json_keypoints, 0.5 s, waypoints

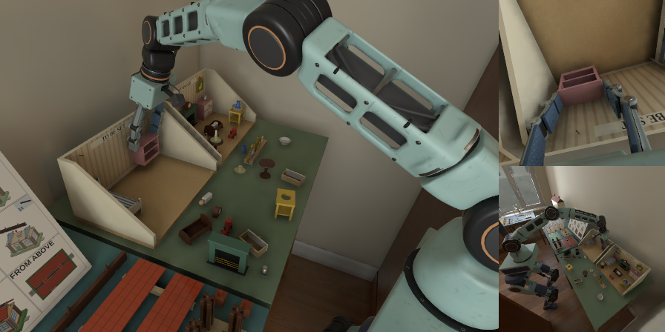R 762 42 102, 24 9 -97, -36 93 0, 73. Base. Camera 103 436 557, 50 -65 -58, -74 -66 10
{"arm": {"points": [732.6, 31.3, 218.2, 778.0, -0.9, 102.2, 745.1, 85.7, 102.3]}, "base": [0.0, 0.0, 0.000]}

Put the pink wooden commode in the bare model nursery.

{"arm": {"points": [731.0, 30.4, 196.6, 776.7, 0.2, 81.0, 745.1, 83.3, 80.9]}, "base": [-0.1, 0.1, 0.000]}
